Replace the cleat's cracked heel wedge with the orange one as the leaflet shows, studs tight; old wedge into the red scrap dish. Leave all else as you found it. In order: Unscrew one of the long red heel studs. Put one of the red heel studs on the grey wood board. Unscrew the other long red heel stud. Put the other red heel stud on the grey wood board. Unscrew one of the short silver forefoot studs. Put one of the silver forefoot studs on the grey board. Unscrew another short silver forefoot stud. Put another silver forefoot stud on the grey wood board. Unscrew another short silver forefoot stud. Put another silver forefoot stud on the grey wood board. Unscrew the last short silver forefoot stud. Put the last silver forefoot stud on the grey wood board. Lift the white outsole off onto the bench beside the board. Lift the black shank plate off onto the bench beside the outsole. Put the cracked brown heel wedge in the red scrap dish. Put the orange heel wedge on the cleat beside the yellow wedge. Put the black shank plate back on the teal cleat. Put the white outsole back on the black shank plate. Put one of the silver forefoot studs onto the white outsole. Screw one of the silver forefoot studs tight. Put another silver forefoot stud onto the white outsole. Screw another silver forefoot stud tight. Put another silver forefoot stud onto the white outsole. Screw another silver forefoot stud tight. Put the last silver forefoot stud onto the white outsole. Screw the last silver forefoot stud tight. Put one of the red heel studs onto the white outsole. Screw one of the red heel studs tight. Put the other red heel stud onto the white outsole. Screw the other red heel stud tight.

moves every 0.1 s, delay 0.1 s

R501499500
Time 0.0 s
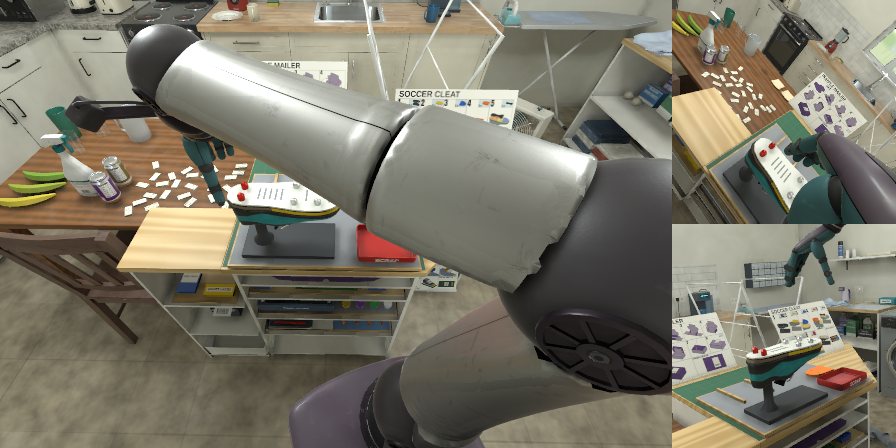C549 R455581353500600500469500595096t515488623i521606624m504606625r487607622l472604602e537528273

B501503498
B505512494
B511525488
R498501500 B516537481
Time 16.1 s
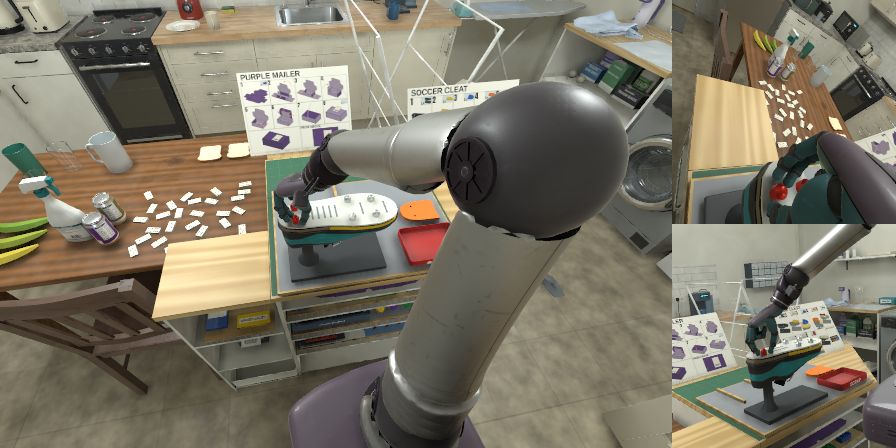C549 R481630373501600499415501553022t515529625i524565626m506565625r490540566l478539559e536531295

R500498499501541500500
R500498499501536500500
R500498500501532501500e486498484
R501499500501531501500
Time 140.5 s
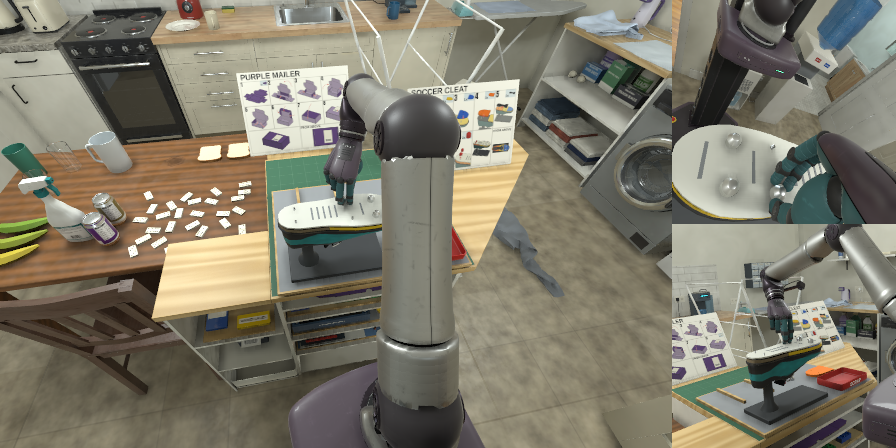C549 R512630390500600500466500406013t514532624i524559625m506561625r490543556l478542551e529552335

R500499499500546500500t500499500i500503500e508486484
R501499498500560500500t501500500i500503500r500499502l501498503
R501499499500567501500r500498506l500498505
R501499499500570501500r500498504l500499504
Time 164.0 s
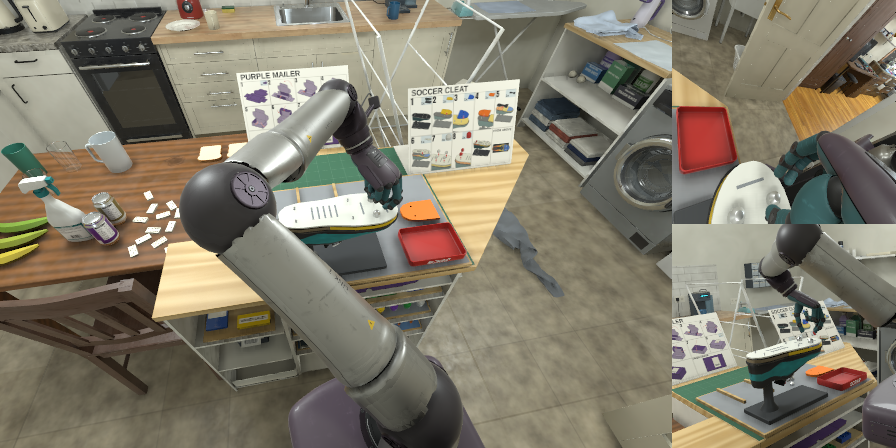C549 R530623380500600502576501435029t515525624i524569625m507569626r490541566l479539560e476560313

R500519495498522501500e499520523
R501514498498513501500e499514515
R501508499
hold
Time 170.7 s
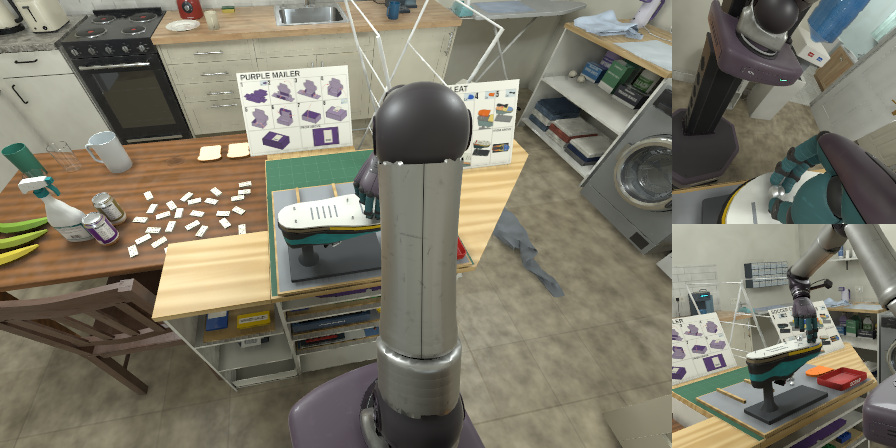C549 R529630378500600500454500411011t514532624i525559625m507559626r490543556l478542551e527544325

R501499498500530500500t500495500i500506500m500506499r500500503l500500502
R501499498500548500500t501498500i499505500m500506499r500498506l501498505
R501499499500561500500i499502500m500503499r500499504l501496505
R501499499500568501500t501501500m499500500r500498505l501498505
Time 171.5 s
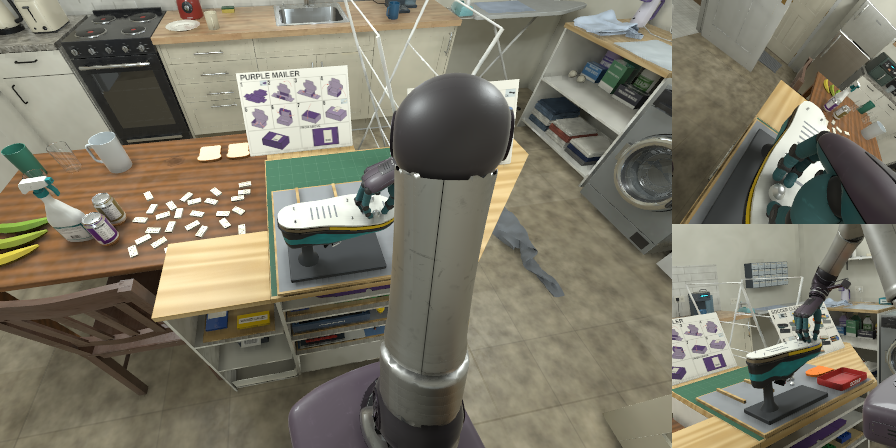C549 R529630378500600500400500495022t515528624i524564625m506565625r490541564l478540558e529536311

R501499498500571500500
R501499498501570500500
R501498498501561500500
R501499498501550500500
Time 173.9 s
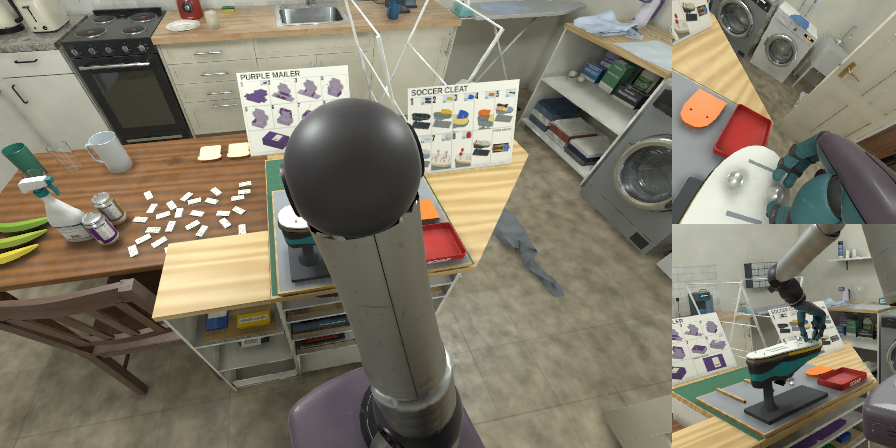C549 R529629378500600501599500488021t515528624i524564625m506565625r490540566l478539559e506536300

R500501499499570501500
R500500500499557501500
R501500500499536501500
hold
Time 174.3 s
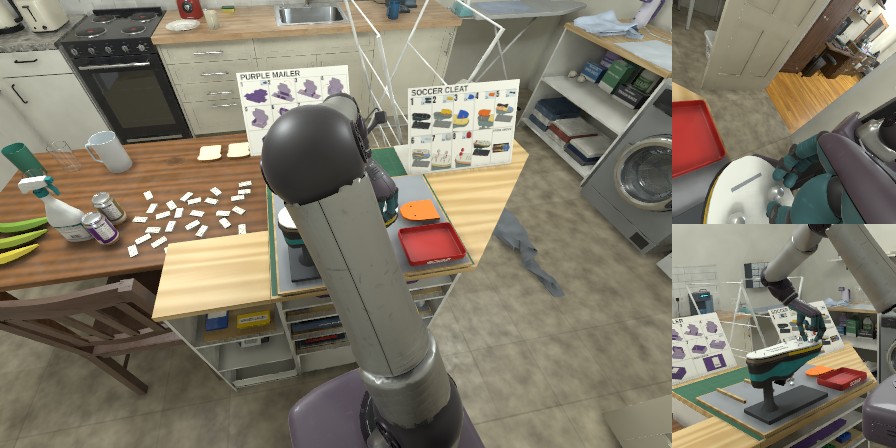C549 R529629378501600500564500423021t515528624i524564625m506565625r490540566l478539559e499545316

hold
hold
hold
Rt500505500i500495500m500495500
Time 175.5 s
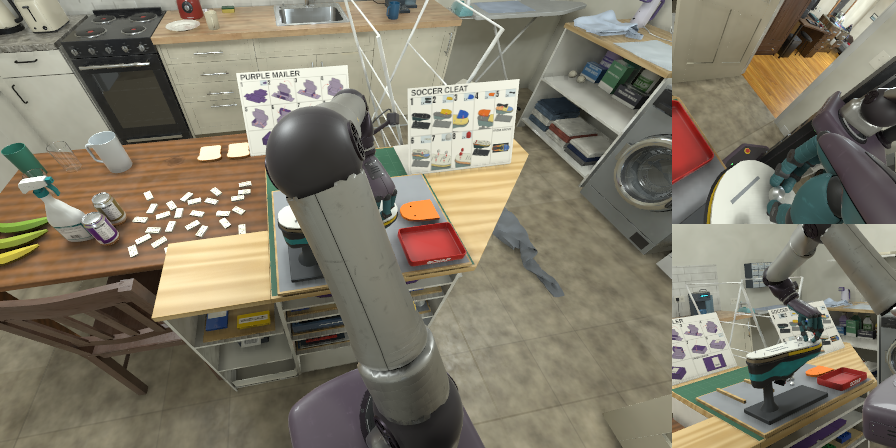C549 R529630378500600500554500416012t515531625i524557626m506559626r490540566l478539559e499547319

R501499499500451500500t501509497r500500497l501501497
R501499499500438500500t500508498r500500497
R501499499501432500500r500500497l500500498
R501499499501430500500t500510497i499496499r500500497l500500498
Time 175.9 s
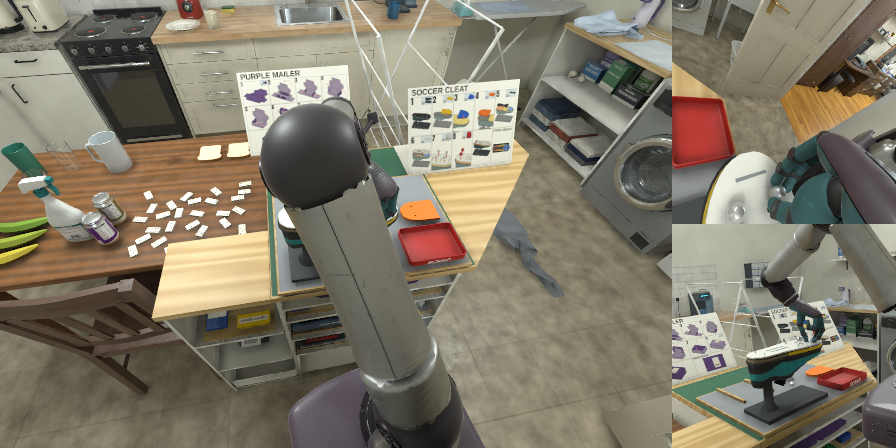C549 R529630378499600500585501448011t516533624i524557625m506559625r490541563l479540556e501542310

R500499499501430499500t500511497m499496498r500500497l500500498
R500499499501429499500t500512497i499495499m499495498l500501498
R500499499501429499500t500512496r500501497l500501498
R501499498501429500500i499495498l500501498
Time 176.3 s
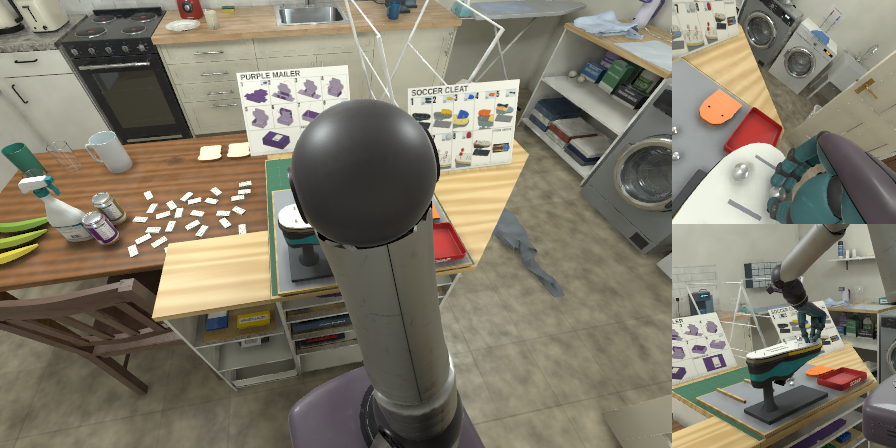C549 R529630379499600500597501523010t516533624i524557625m506558625r490540559l479540554e511533294

R501500498501432500500l500501498
R501499498501443500500t499511497r499501499
R501499498501456500500
R501499498501465500500
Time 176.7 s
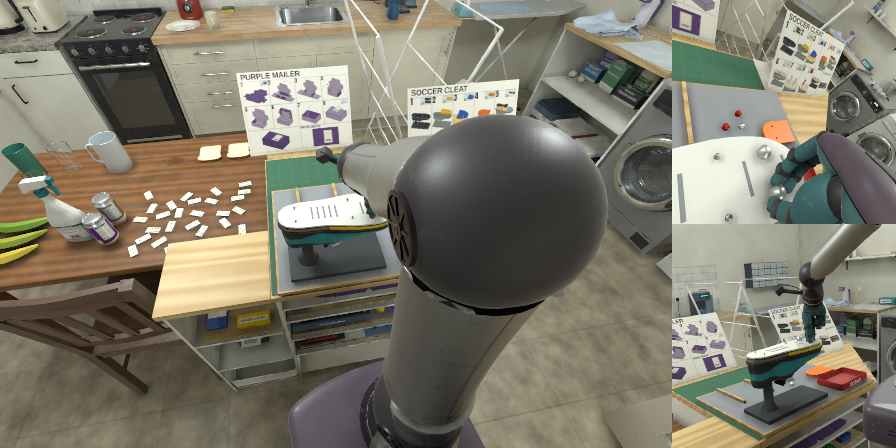C549 R528630379499600499554501584010t516533624i524557625m505558625r490541557l478542551e526529281

R502500499501470500500t498510497r500501499
R502500499501472500500
R502500499501473500500
R502499499500474501500
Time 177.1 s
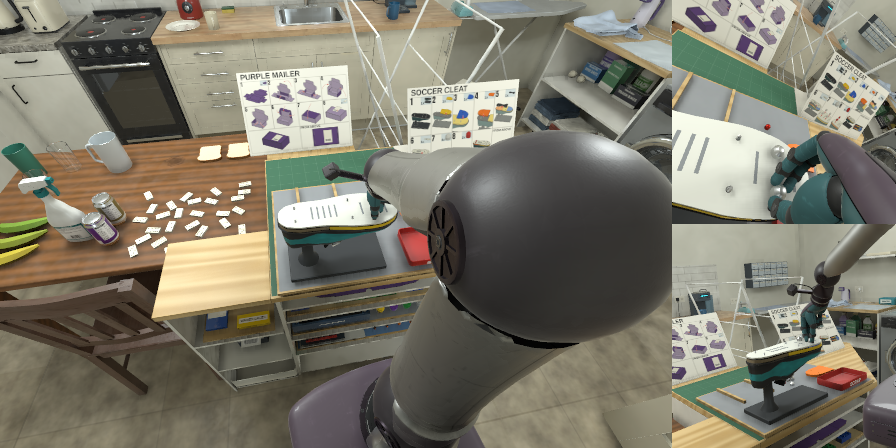C549 R528630378500600499520501598010t516534624i524558625m505559625r490542556l478542551e530528278

R503499499500475501500
R502499499500475501500
R502500499501475501500
R502500499501472501500
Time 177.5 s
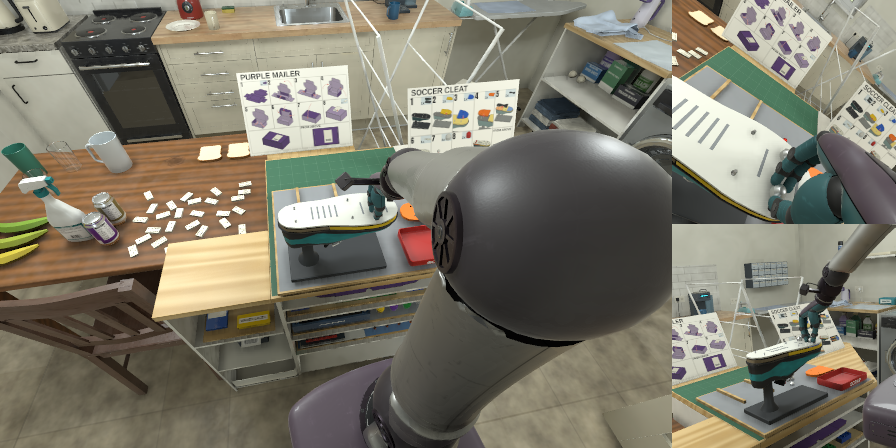C549 R528630378500600499491501600010t516534624i524558625m505559625r490543556l478542551e530528278

R502500500500467501500
R502499500500461501500
R501499500501454501500
R501499500501445502500
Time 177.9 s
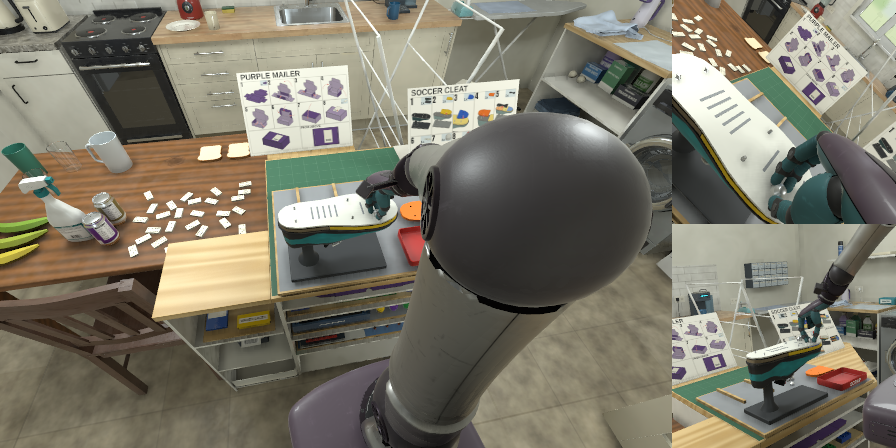C549 R529630378501600499457501590010t516534624i524558625m505559625r490543556l478542551e529529284

R502499500501437502500
R502499500500432502500
R502500500500430501500
R502500500499429501500
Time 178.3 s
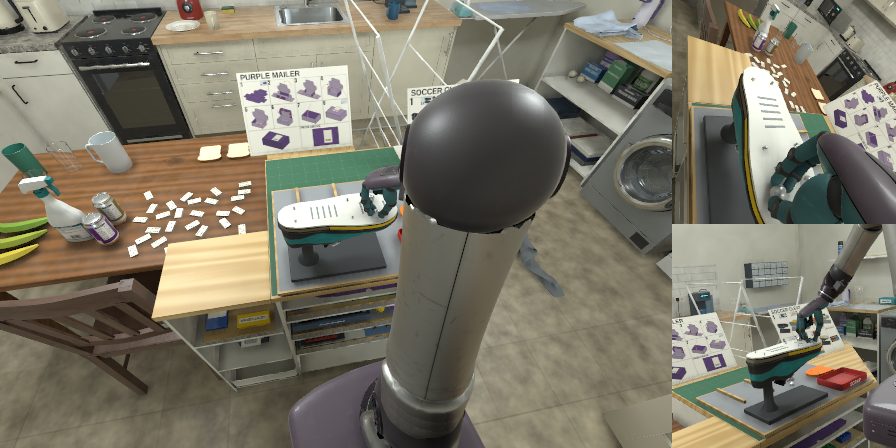C549 R528630378501600500411501545010t516534624i524558625m505559625r490543556l478542551e528532299

R502500500499429501500
R502499500499429501500
R501499500499430501500t497510497e496522542
R501499500499430501500
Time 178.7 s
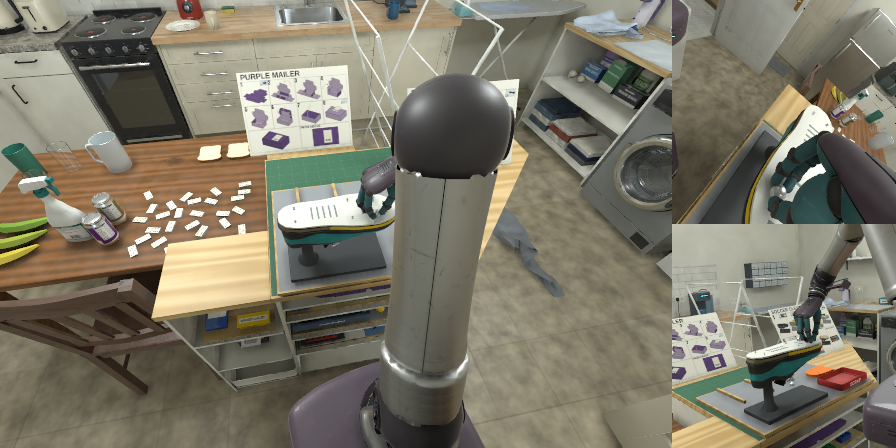C549 R529630378501600501405501468010t516534624i524558625m505559625r490543556l478542551e530538315

R501500500498438500500
R501499500498458500500
hold
R500499499499492500500
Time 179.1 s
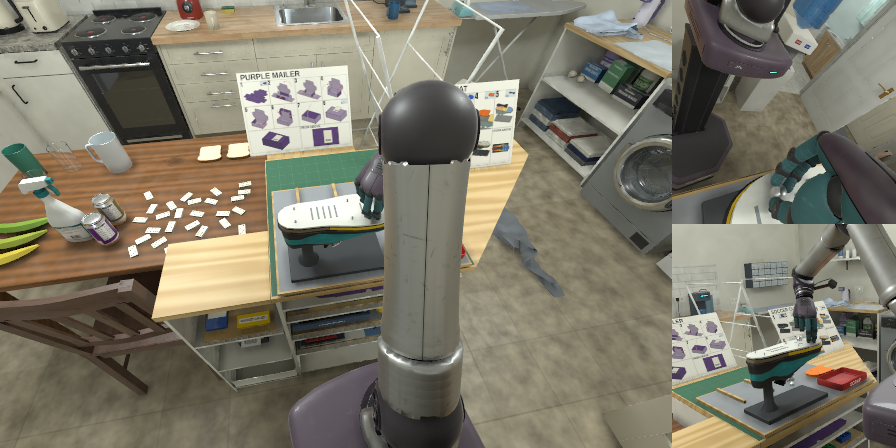C549 R529630378500600501448500415010t514534624i524557625m505559625r490543556l478542551e528543324

hold
hold
R500499499t499508498i499496499
R500498499500501500500t500504499i500498499m500498499
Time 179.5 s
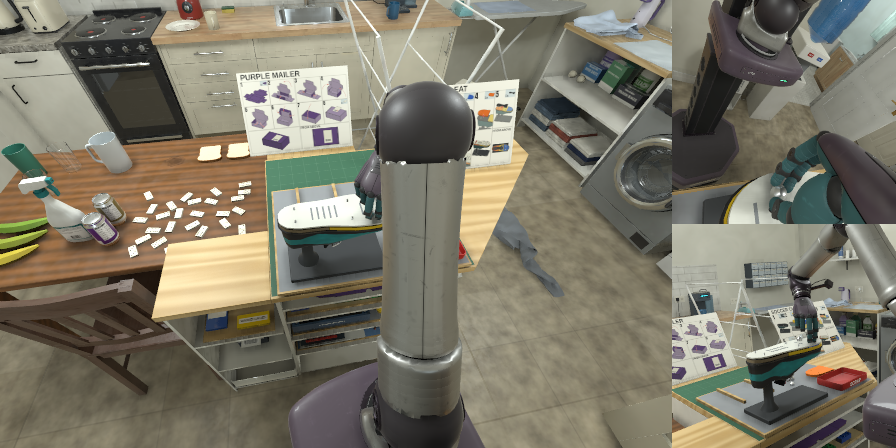C549 R529630378500600500454500411010t514533624i524557625m505559625r490543556l478542551e527544325

R500498499500506500500t500499500i500501500m500501500
R500498499500514500500t500497500i500503500m500503500
R500499499500532500500t500496500i500505500m500505500
R500499499500549500500
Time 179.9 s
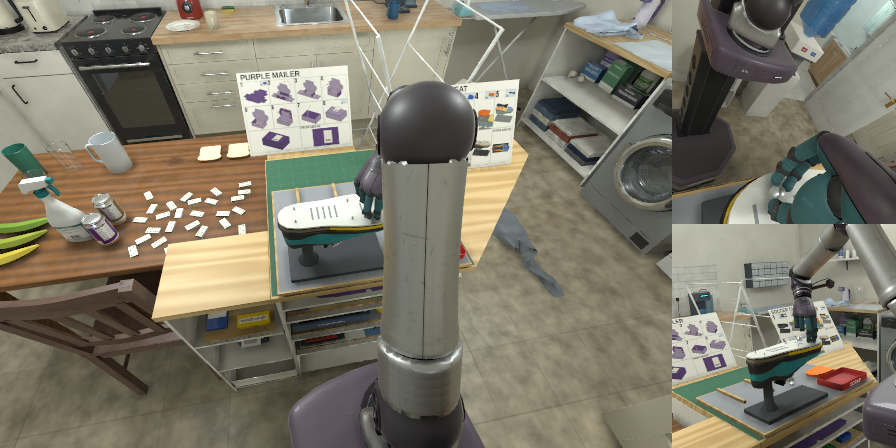C549 R529630378500600500446500416015t514531624i524559625m505561625r490543556l478542551e528544324

R501499499500562500500i500504500r500500501e504485475
R501499499500568500500r500498503l500500503
R501499499500570500500m501500500r500498506l501498505
R501499499500571500500i500501500r500499504l501497504
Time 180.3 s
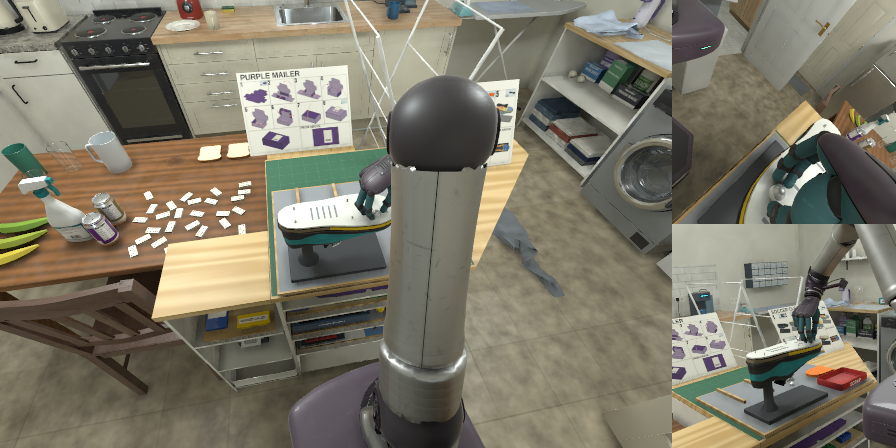C549 R529630378500600500405500467021t514529624i524564625m505565626r490541558l478542553e529540318

R501499499500571501500l501498504
R500499499501571501500r500500502l500500503
R501499499501571500500
R501499498501569500500r500500502l500500502
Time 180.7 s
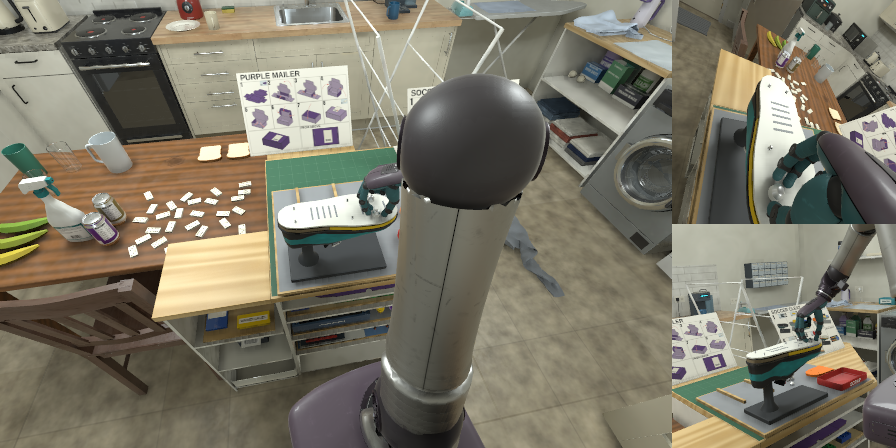C549 R529630378500600499411500545021t515529624i524565625m506565626r490541562l479540558e529533302

R501499498501560500500r500500502
R501499498501549500500r500500502
R501499499501541499500r500500502
R500499499501537499500
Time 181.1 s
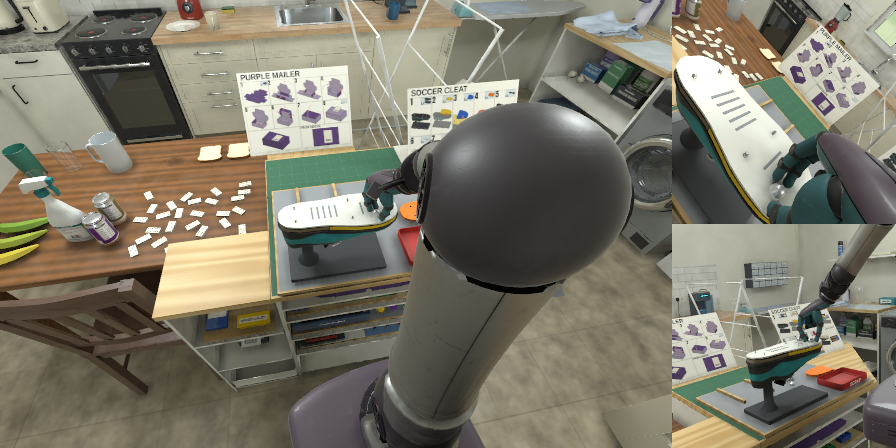C549 R529630378499600499462501592021t515529624i524565625m506565626r490541565l478539559e529529283

R500499500501533499500
R499498500501529500500l500500501
R500498501501527500500
R499499500501526501500
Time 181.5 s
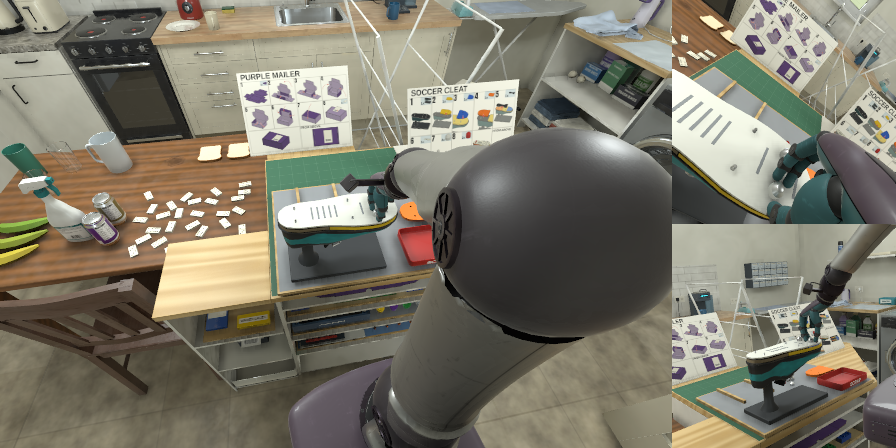C549 R529630378500600499492501600021t515529624i524565625m506565626r490541566l478539559e530528279

R500499500500526500500
R501499500500528500500
R501499501500531500500
R501499501501534499500
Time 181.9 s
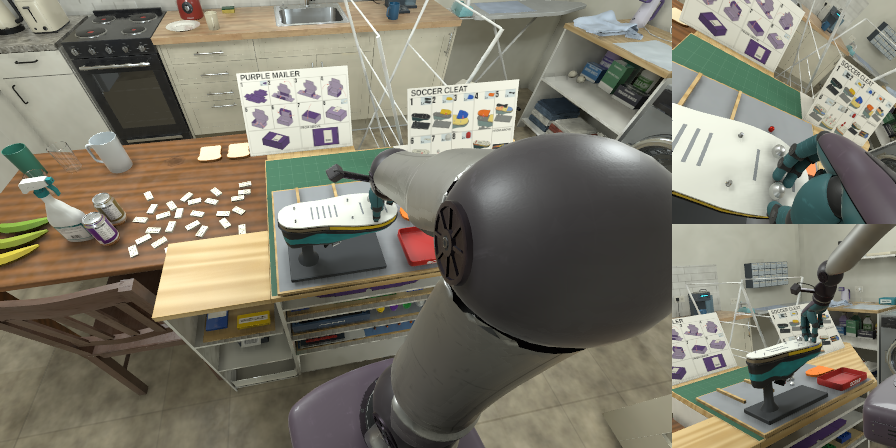C549 R529630378499600499521501598021t515529624i524565625m506565626r490541566l478539560e530528277

R501499501501537499500
R501499501501545499500
R502499501501555500500e467505528
R501499501500564499500
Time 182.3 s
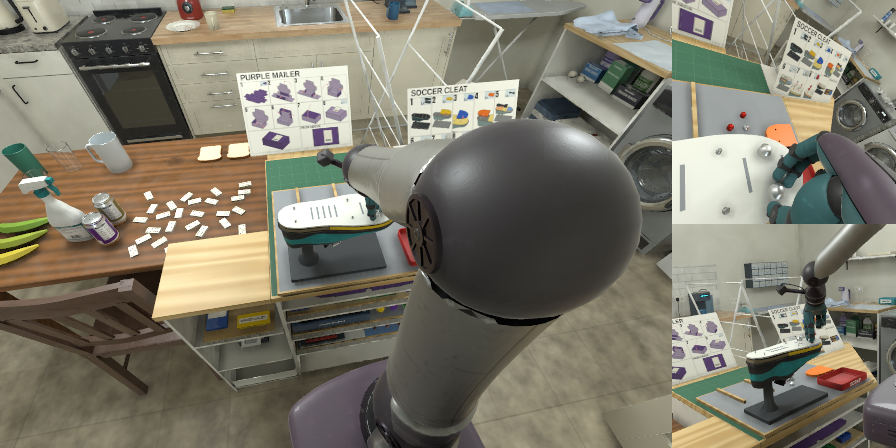C549 R529630378499600499561501579021t515529624i524565625m506565626r490541566l478539560e527529281

R501499500500568499500
R500499499500570499500
R500500499500571500500
R500500499499571500500
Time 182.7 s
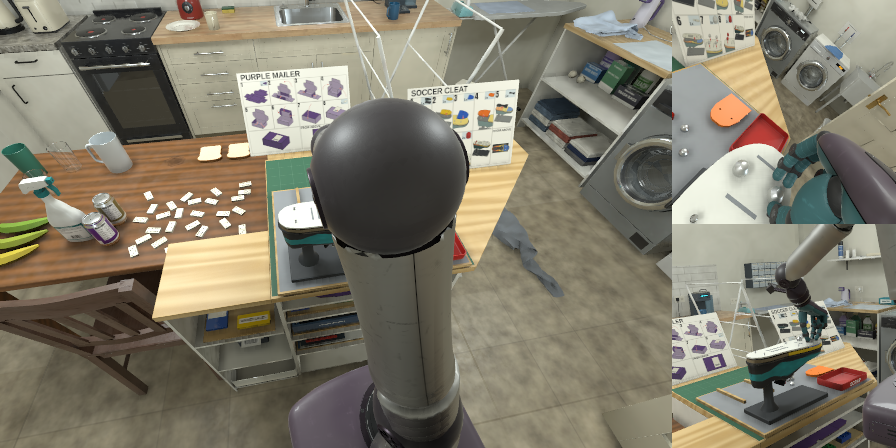C549 R529629378500600501599500516021t515529624i524565625m506565626r490541566l478539560e513532293

R500501499499571501500
R500501499499571501500
R500501499499570501500
R500500499499555501500
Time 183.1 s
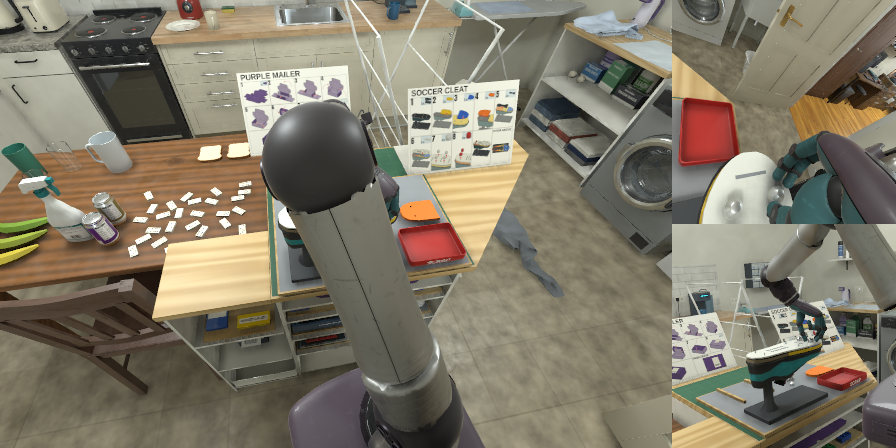C549 R529629378500600501580500441021t515529624i524565625m506565626r490541566l478539560e501541309

R500500500499533501500
hold
R501500499500505501500
hold
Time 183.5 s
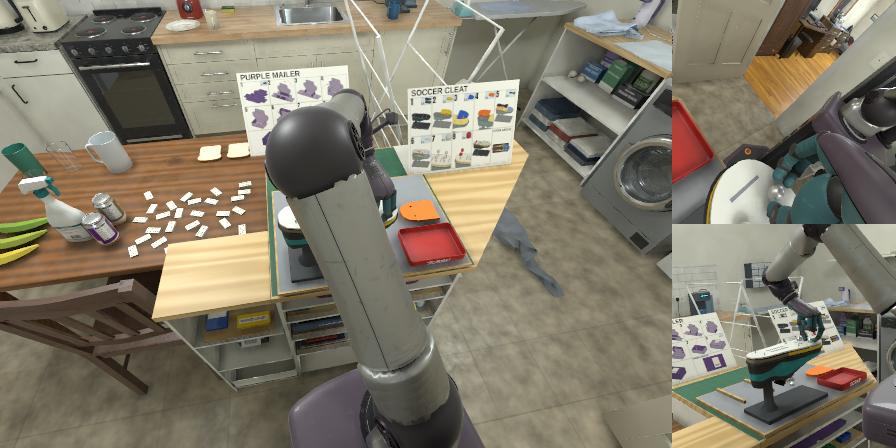C549 R529630378500600500553500415021t515529624i524565625m506565626r490541566l478539560e499547318

hold
Rt500505500i500496500m500494500
R502501500
Rt500505500i500495500m500494500
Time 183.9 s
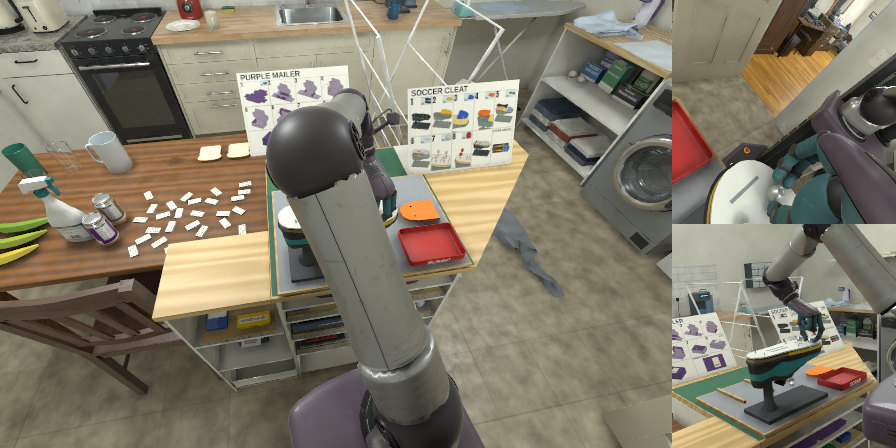C549 R529630378500600500552500414017t515531624i524563625m506562626r490541566l478539560e499547319

Rt501500500i500495500m500494500
Ri500495500m500499499
R501500499500498500500i500495500
R501500500500493500500i500495500
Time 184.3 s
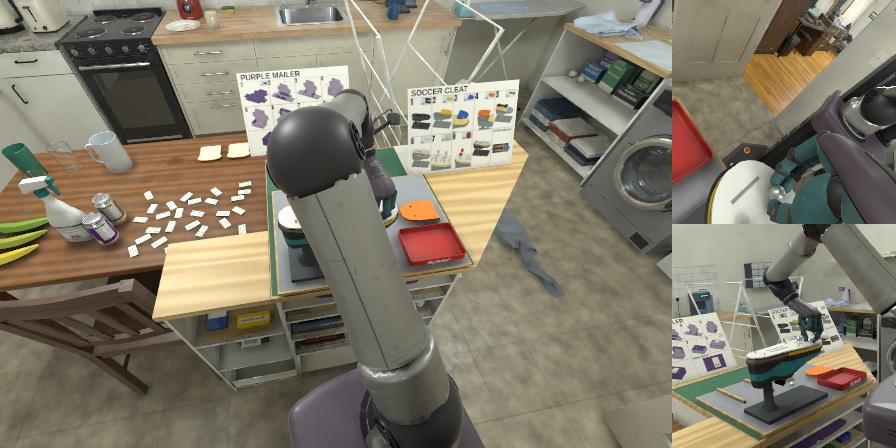C549 R529630378500600500552500414013t515530625i524557626m507559626r490541566l478539560e500547319

R500500500500485500500t500505499i499499499m500496499
R500500499501468501500t500509498i499498499m500494499r500500499l501500498
R500500499501451501500t500510497i499497498m500494498r500500497
R500499499501438500500t500510497i499495498m499494497l501500497
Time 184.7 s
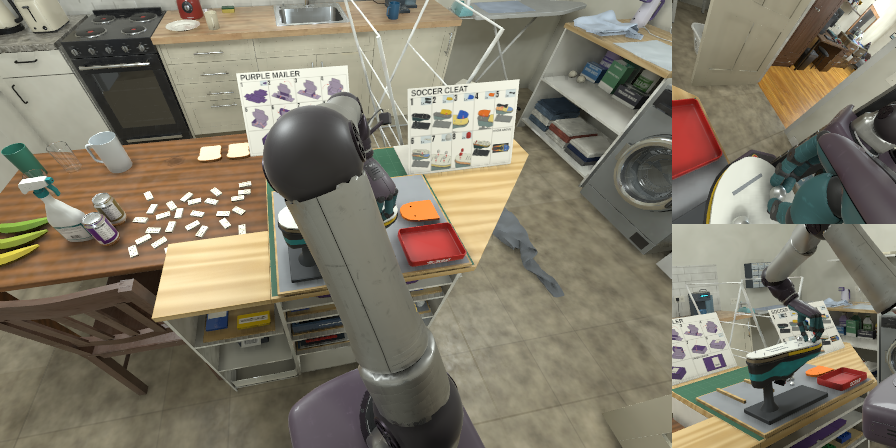C549 R529630378499600500569500428011t515532625i524557626m507559626r490541565l479539559e499546316

R500499499500432500500t500511497m499493497r500500497
R500499499500430499500t500512496r500500497l501500497
R500499499500429499500
R500499499501429500500t499512496i499495498r500500497l500500498
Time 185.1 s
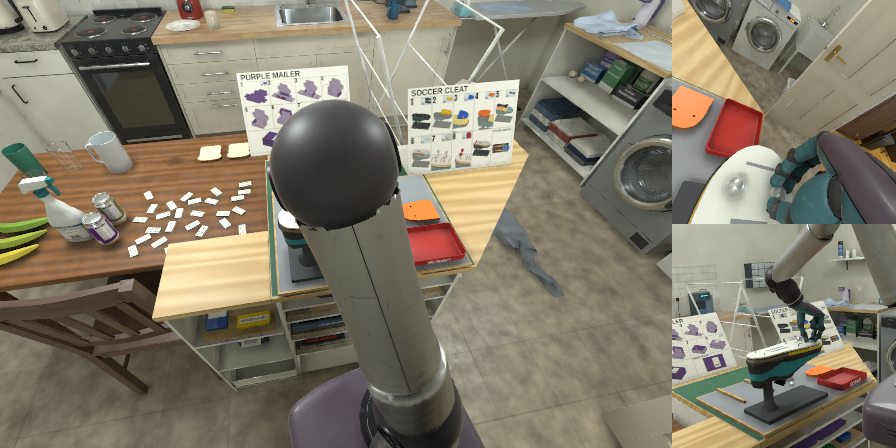C549 R529630378499600500600501494010t517532624i524556625m506558625r490541561l479539556e505537302

R500499498501429500500t498512497l500500498
R500499498501429500500r500501497l500500498
R500500498501431500500
R501500498501442500500r500501498l500501498
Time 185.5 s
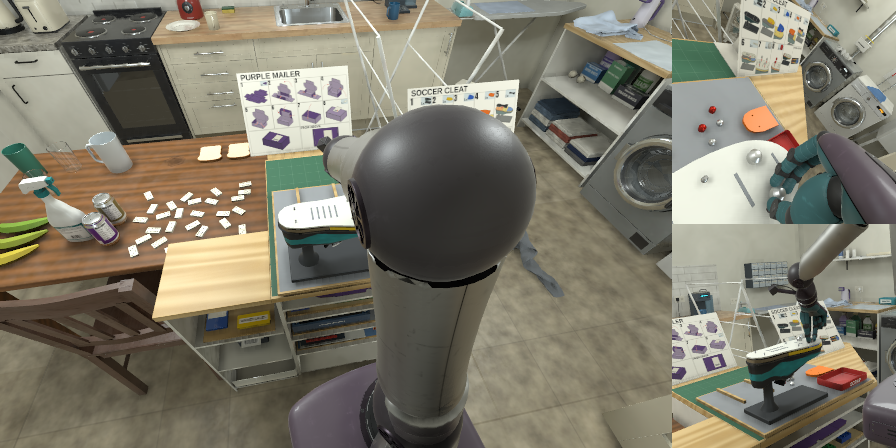C549 R529630379499600499575501567009t516533625i524556625m506558625r490541558l479539553e519530287

R501499498501455500500
R501500498501465500500
R501500498501470500500t497511496r499501499l500501499
R502500498501472500500
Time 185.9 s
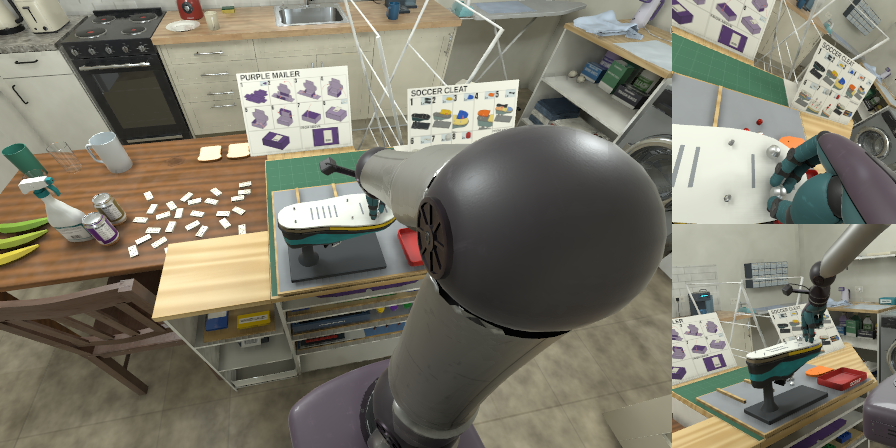C549 R528630378499600499532501595009t516533624i524556625m506558626r490541557l479540552e528528279

R502500498501473500500
R502500498501474500500
R503500498500475500500
R503500499500475501500
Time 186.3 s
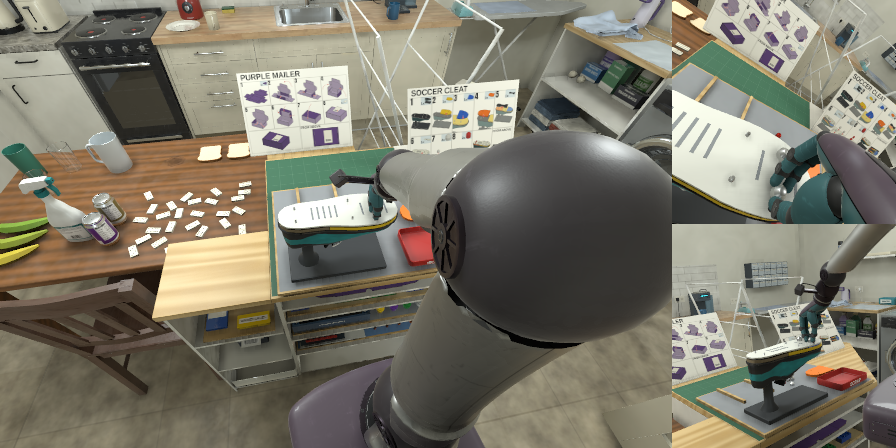C549 R528630378500600500502500600009t515534624i524556625m506559626r490542556l478541551e530528278

R502500499500475501500
R502500499500471501500
R502500499501465501500
R502499499501459501500
